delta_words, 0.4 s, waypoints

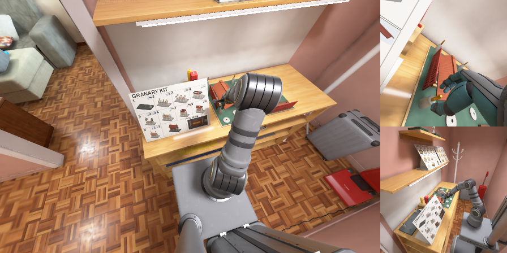R 210 622 554, 0 100 0, 18 0 98, 35, tips 13 16 105, 18 63 106, 3 63 105. Base. Head -15 58. Camera 715, 0 85 53, 100 0 0

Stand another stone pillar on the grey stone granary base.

R down 37 tipaway 0 open 1t500500500i500501499m500501500 B500500500
